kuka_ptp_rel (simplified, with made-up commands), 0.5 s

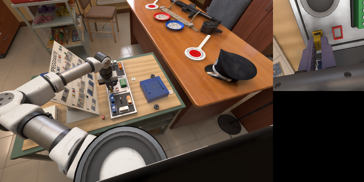R joints -57 91 103 109 93 77 -53, 705 28 67, 0 0 -100, 0 -100 0, 11. Torso joints 614. Base. Camera 239 -19 674, 54 -15 -83, -26 -97 0

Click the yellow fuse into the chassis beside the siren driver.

PTP_REL {A1 0.23, A2 -0.87, A3 1.13, A4 -0.50, A5 1.10, A6 -0.80, A7 0.01}
GRIP(0.1)
